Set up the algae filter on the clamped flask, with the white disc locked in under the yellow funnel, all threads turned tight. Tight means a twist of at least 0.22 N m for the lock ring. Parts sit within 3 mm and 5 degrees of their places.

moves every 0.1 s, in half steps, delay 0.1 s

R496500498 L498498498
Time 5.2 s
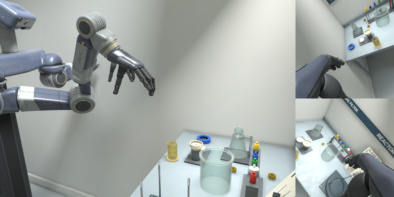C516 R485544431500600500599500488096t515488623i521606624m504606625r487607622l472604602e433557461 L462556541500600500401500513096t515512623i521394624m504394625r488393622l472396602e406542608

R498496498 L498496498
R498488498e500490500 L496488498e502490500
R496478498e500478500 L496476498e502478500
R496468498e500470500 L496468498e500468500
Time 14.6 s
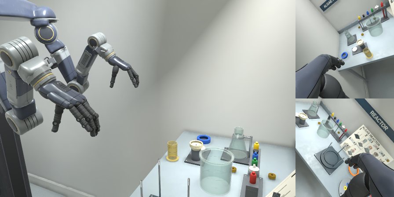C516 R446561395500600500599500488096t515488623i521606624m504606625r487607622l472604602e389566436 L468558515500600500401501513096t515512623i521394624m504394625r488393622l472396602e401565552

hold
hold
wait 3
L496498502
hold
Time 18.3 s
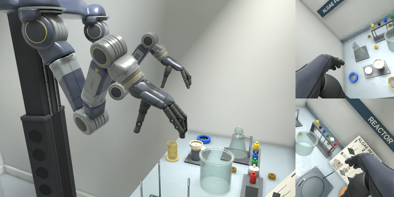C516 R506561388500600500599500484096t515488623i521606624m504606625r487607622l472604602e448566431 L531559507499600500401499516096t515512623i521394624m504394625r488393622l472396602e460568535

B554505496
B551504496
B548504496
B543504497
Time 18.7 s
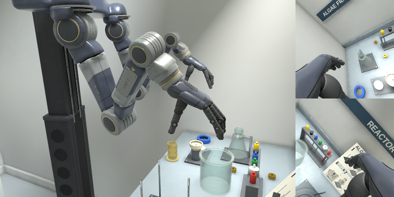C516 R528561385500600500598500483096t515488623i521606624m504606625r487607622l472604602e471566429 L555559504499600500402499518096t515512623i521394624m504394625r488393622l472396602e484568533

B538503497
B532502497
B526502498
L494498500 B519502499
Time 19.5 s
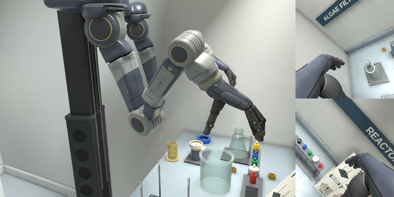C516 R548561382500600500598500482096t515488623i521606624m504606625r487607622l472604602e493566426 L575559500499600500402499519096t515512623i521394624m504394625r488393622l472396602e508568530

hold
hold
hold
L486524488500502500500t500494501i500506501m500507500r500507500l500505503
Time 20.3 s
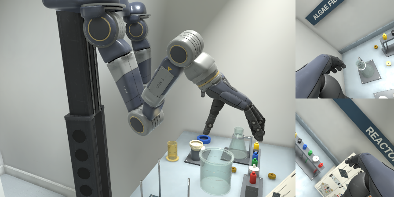C516 R547561382500600500598500482096t515488623i521606624m504606625r487607622l472604602e493566426 L568570495499600500403499525079t515501624i521407626m504406625r488405622l472405607e496570531

L450582458500518500500t500497500i500502500m500503500r500503500l500504502
L452582458498518500500t500491500i500503500r500504500l500503501
L452582460498518500500t501478498i500511500m500507500
L450580460500516500500t500499500i500499500m500501500
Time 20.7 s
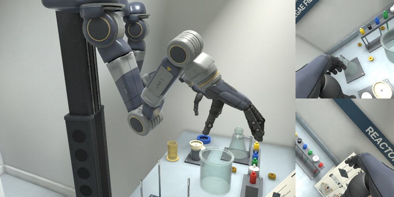C516 R548561382500600500598500482096t515488623i521606624m504606625r487607622l472604602e493566426 L558589485500600500407500537066t515491625i521411626m504409625r488410622l473410609e476570533

L452576462500512498500t500508500i500498500m500501500
L460560468498508498500i500495499
L472542478
L486522490
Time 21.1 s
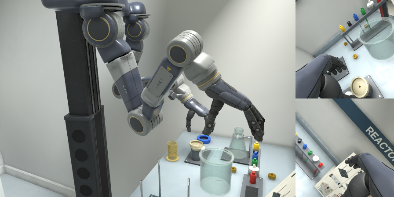C516 R547561382500600500598500482096t515488623i521606624m504606625r487607622l472604602e493566426 L548603478500600499411500545067t515494625i521412626m504411625r488410622l473412609e465568536

L494506498500500500500
hold
hold
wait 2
L496524502
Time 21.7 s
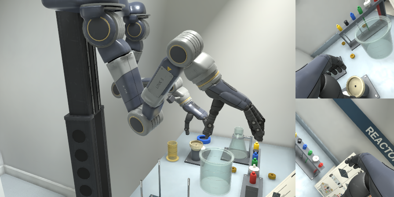C516 R547561382500600500598500482096t515488623i521606624m504606625r487607622l472604602e493566426 L547605477500600500411500545069t515495625i521411625m504411625r488410622l473412609e464567537

L494550502
L494552502
L496540502500500500500
L496524502
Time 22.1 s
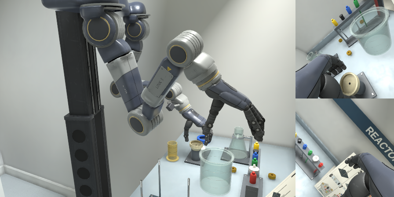C516 R547561382500600500598500482096t515488623i521606624m504606625r487607622l472604602e493566426 L547614477500600500411500545069t515495625i521411625m504411625r488410622l473412609e462567537

hold
hold
Lt500496500i500505500m500504500r500504500l500502500
Lt500489500i500512500m500512500r500512500l500510500
Lt500489500m500512500r500512500
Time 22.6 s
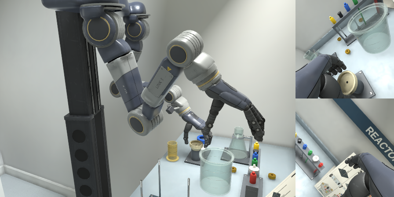C516 R547561382500600500598500482096t515488623i521606624m504606625r487607622l472604602e493566426 L546616477500600500411500545067t515494625i521412625m504412625r488411622l473413610e461567537

Lt500497500i500502500m500501500r500506500l499503499
Lt500490499i500504500m500499500r500503500l499500499
Lt501481497i500508499m500502499
Lt501478496i500512499m500505499
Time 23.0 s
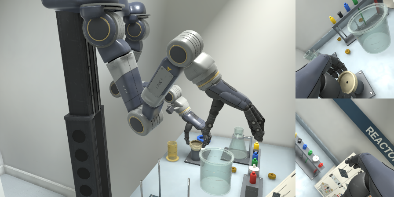C516 R547561382500600500598500482096t515488623i521606624m504606625r487607622l472604602e493566426 L546616477500600500411500545053t515487625i521420625m504418626r488422622l473420610e461567537

L500500500t502481497m500506499
Lt501479496i499516498m500509499r500503500l500503500
hold
Lr500503500l500503500
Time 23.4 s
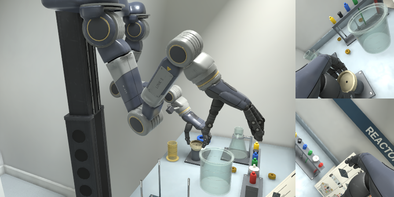C516 R547561382500600500598500482096t515488623i521606624m504606625r487607622l472604602e493566426 L546616477500600500411500545049t515484624i521420625m504419625r488424622l472423609e462567537

L498502502
hold
hold
L498472502
L502440502
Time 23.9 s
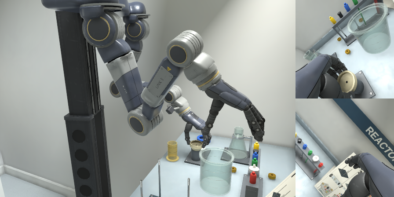C516 R547561382500600500598500482096t515488623i521606624m504606625r487607622l472604602e493566426 L547617477500600500411500545049t515484624i521421625m504420626r488426622l472424609e461567537

L514420502t502479496i499514498m500507498
L528416504
L554426506t502480496
L578442510
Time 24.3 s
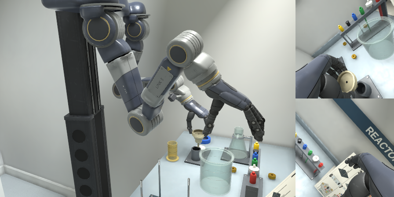C516 R547561382500600500598500482096t515488623i521606624m504606625r487607622l472604602e493566426 L550601477500600500411500545049t515484624i521421625m503420625r488426622l472424609e466568536

L590450512t501479496i500514498
L592452512
L590452510
L588452512
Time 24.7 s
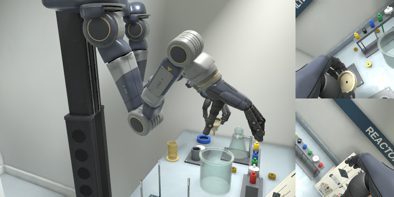C516 R548561382500600500598500482096t515488623i521606624m504606625r487607622l472604602e493566426 L569590479500600500411500545049t516485624i521421625m503420625r488426622l472424609e487571532

L588452512
L586458512
L566490508
L540524506
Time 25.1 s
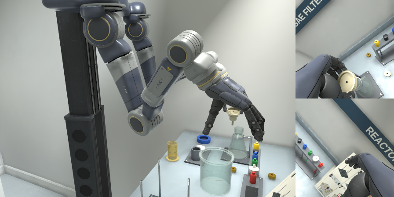C516 R547561382500600500598500482096t515488623i521606624m504606625r487607622l472604602e493566426 L588580481500600500411500545049t515485624i521421625m503420625r488426622l472424609e508568529

L516540504
L502540502
L496524500
L496508500
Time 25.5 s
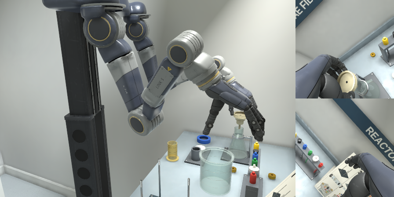C516 R547561382500600500598500482096t515488623i521606624m504606625r487607622l472604602e493566426 L594587482500600500411500545049t515485624i521421625m503420625r488426622l472424609e509567529

hold
hold
L498510500
L498520500
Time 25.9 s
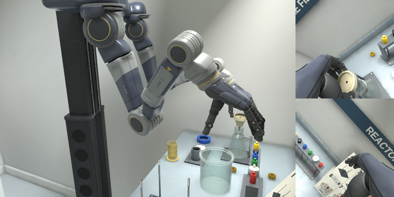C516 R548561382500600500598500482096t515488623i521606624m504606625r487607622l472604602e493566426 L594588482500600500411500545049t515485624i521421625m503420625r488426622l472424609e508567529

L498524500
L498524500
L498524500
L500522500
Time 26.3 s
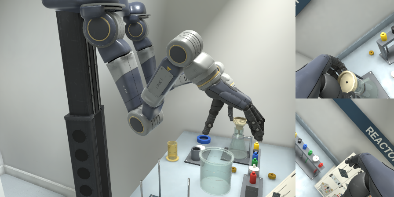C516 R547560382500600500598500482096t515488623i521606624m504606625r487607622l472604602e493566426 L594593482500600500411500545049t516485624i521421625m503420625r488426622l472424609e507568529

L500512502
hold
hold
hold
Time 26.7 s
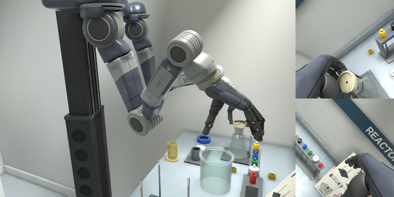C516 R547561382500600500598500482096t515488623i521606624m504606625r487607622l472604602e493566426 L594596482500600500411500545049t516485624i521421625m504421625r488426622l472424609e506568529

Lt500489499i500507500m501503500
Lt500499500i500500501m500500501
Lt500501500i500498500m500498500r500498500l500498500
Lt500502500i500497500m499497500r500497500l500497500
Lt500503499i500496499m500496499r500495500l500495500
L498498500t500505500i500495500m500495500r500490500l500490500
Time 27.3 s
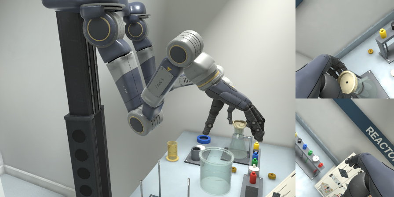C516 R548561382500600500598500482096t515488623i521606624m504606625r487607622l472604602e493566426 L594596482500600500411500545055t516488624i521419626m503418625r488424622l472422609e506568529

Lt499505500m500497500r500490500l501493500
Lt499502500m500499500r500493500
Ll500498500
Lt500499500
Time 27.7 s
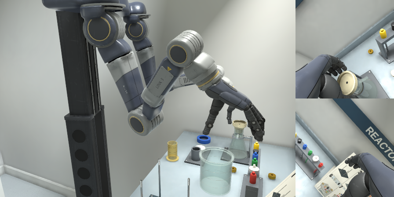C516 R547561382500600500598500482096t515488623i521606624m504606625r487607622l472604602e493566426 L594596482500600500411500545063t515492624i521415626m503415625r488414622l473413609e506568529

hold
L498498502
L496480502t500498500r500503500l500503500
L496452502t500491500i500502500m501502500
L478440506t500497500m500503500
L446448516t500494500m500502500
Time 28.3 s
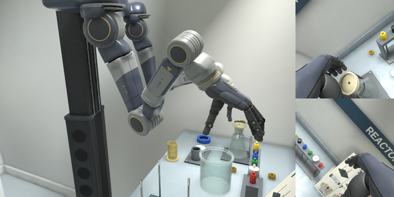C516 R548561382500600500598500482096t515488623i521606624m504606625r487607622l472604602e493566426 L594591482500600500411500545060t515490624i521415626m504415625r488416622l472415609e507568529

L420474526t500502500i500502499m500501500
L408506530
L404532530i500501500
L408548528
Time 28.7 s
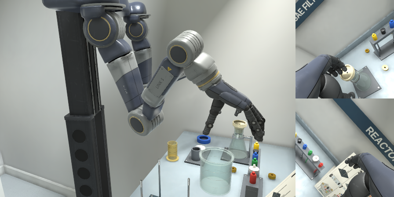C516 R547561382500600500598500482096t515488623i521606624m504606625r487607622l472604602e493566426 L579586486500600500411501545055t515487624i521418625m504417625r488417622l472415609e495570531

L418560526
L430574522
L444584518
L460592512
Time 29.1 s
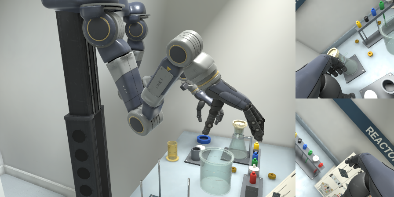C516 R547561382500600500598500482096t515488623i521606624m504606625r487607622l472604602e493566426 L561599492500600500411500545056t515488624i521418626m504417625r488417622l472415609e469569532

L476586506
L488568504
L494542502e492498492
L498518502
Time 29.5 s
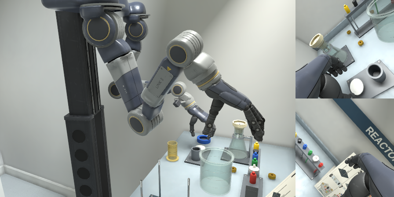C516 R547561382500600500598500482096t515488623i521606624m504606625r487607622l472604602e493566426 L555617494500600500411500545056t515488624i521418626m504417625r488417622l472415609e460566533

hold
hold
L498522500
L498546498
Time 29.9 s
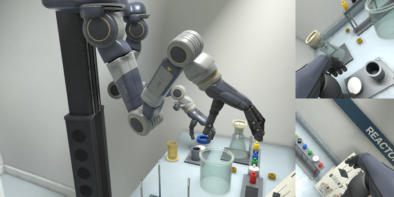C516 R547561382500600500598500482096t515488623i521606624m504606625r487607622l472604602e493566426 L555619494500600500411500545056t515488624i521418626m504417625r488417622l472415609e459566532

L498550500
L498542500
L498524500
hold
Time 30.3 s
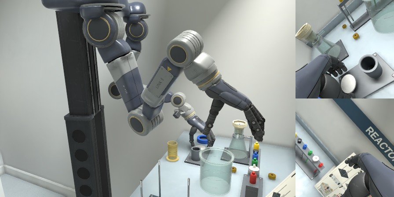C516 R548561382500600500598500482096t515488623i521606624m504606625r487607622l472604602e493566426 L555629493500600500411500545056t515488624i521418626m504417625r488417622l472415609e460567532

hold
Lt500496500i500504500m500504500r500504500l500504500
Lt500489500i500511500m500511500r500511500l500511500
Lt500495500i500502500m500501500r500506500l500505500
Li500502500m500502500
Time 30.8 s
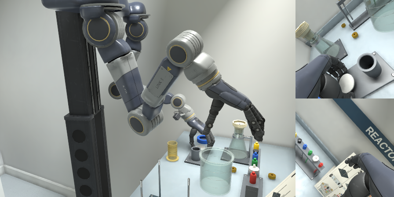C516 R547561382500600500598500482096t515488623i521606624m504606625r487607622l472604602e493566426 L555630493500600500411500545048t515485624i521422626m504422625r488421622l472420609e460567532

Li500502500m500501500r500506500l500505500
Lt500495499i500506499m500504499r500504500l500504500
Lm500503500
Lr500502500l500503500
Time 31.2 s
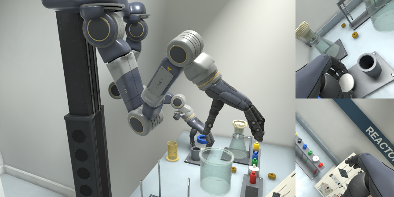C516 R547561382500600500598500482096t515488623i521606624m504606625r487607622l472604602e493566426 L555630493500600500411500545043t515482624i521426626m504424625r488428622l472426610e460567532

hold
Lm500502500r500502500
Lt501495500i499504500
Lr500501500
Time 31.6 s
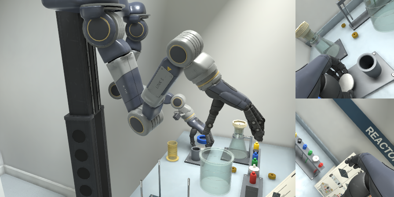C516 R547561382500600500598500482096t515488623i521606624m504606625r487607622l472604602e493566426 L555630493500600500411500545041t515482624i521426625m504425625r488430622l472429610e460567532

hold
L498494502
L498468502
L498436502
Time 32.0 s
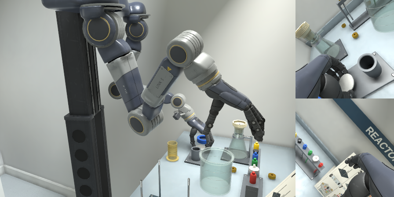C516 R548561382500600500598500482096t515488623i521606624m504606625r487607622l472604602e493566426 L555629494500600500411500545041t515482624i521426626m504425625r488431622l472429610e460567532

L502408500
L508394498
L520392494
L536398490
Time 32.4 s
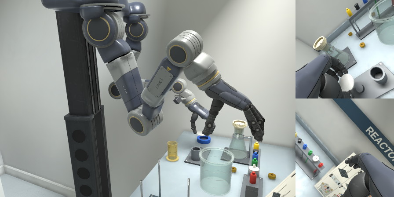C516 R547561382500600500598500482096t515488623i521606624m504606625r487607622l472604602e493566426 L557609493500600500411500545041t515482624i521426626m504425625r488431622l472429610e460567532

L558410484
L574424478
L588442474
L596458472
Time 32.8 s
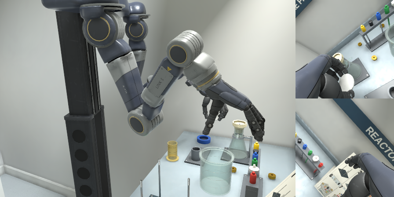C516 R548561382500600500598500482096t515488623i521606624m504606625r487607622l472604602e493566426 L570590489500600500411500545041t515482624i521426626m504425625r488431622l472429610e480571532

L598466470t499495499i500503499
L592476472
L564502482
L534526490
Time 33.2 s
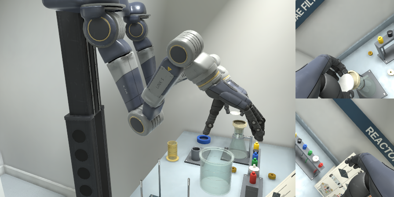C516 R548561382500600500598500482096t515488623i521606624m504606625r487607622l472604602e493566426 L591584483499600500411499545041t514482624i521426625m504425625r488431622l472429610e506568530

L512522498
hold
hold
L498500500
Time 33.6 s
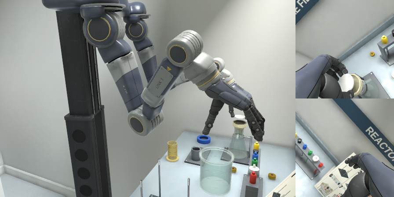C516 R547560382500600500598500482096t515488623i521606624m504606625r487607622l472604602e493566426 L594588482500600500411500545041t514482624i521426625m504425625r488431622l472429610e509567529

L498502500
L498510498500500498500
L498516496
L498518496
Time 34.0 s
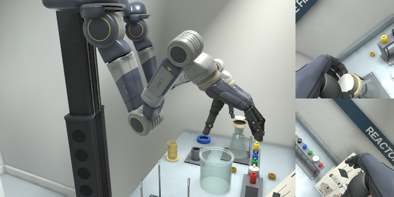C516 R548561382500600500598500482096t515488623i521606624m504606625r487607622l472604602e493566426 L594590481501600500411501545041t514482624i521426625m504425626r488431622l472429610e508568529

L498516500t501496500i500502500
L498510502t500499500i500501500m500501500
L498502502t500501500i500499500m500499500r500499500l500499500
Lt500502500i500498500m500498500r500497500l500497500
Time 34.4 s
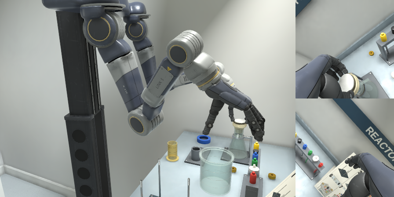C516 R547561382500600500598500482096t515488623i521606624m504606625r487607622l472604602e493566426 L594593481501600500411501545042t514482624i521426625m504425626r488431622l472429610e507568529

Lt500503500i500496500m500496500r500496500l500496500
Lt500504500i500495500m500495500r500495500l500495500
Lt500505500i500495500m500495500r500489500l500489500
Li500496500
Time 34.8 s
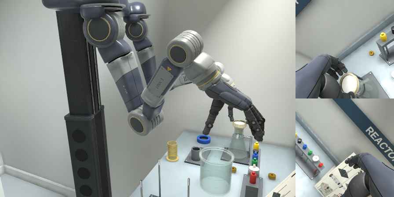C516 R547561382500600500598500482096t515488623i521606624m504606625r487607622l472604602e493566426 L594593481501600500411501545050t514486624i521421625m504420626r488426622l472424610e507568529

Lt501502500
Lt501500500
hold
hold
L488470500t500501500i500499500m500499500r500499500l500499500
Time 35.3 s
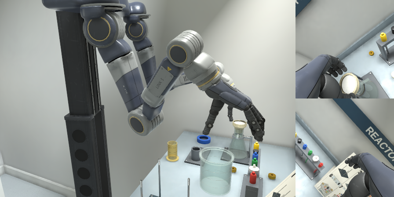C516 R547561382500600500598500482096t515488623i521606624m504606625r487607622l472604602e493566426 L594593481501600500411501545055t515488624i521419625m504418626r488418622l472416610e507568529

L474448500
L440468502498504500500i500499500
L406502502500512500500
L392520502500518500500
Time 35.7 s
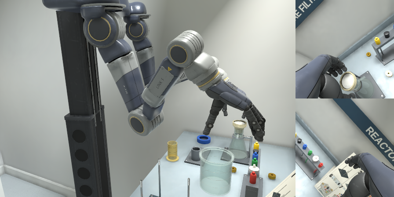C516 R548561382500600500598500482096t515488623i521606624m504606625r487607622l472604602e493566426 L585587481501600499412501547057t515489624i521418625m504417626r488417622l472415610e504569530

L392524500500524500500
L392526500500528500500
L394528500500528500500
L394528502500528502500
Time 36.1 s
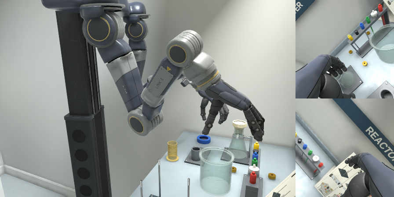C516 R547561382500600500598500482096t515488623i521606624m504606625r487607622l472604602e493566426 L561592481502600499422502562057t515489624i521418625m504417626r488417622l472415610e481571532

L392526500500530502500
L392526500502528500500
L394528502502526500500e400458514
L398530502500522500500
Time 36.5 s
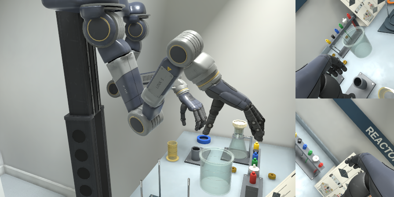C516 R547561382500600500598500482096t515488623i521606624m504606625r487607622l472604602e493566426 L538598481501600500437501578057t515489624i521418625m504417626r488417622l472415610e458566535

L406534500500516500500
L436542502
L470544502500502502500
L490528500
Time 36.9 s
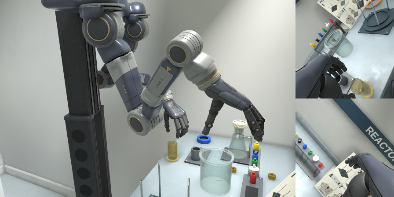C516 R547561382500600500598500482096t515488623i521606624m504606625r487607622l472604602e493566426 L522606481501600500445501583057t515489624i521418625m504417626r488417622l472415610e441555539

hold
L498500502
hold
L496502502
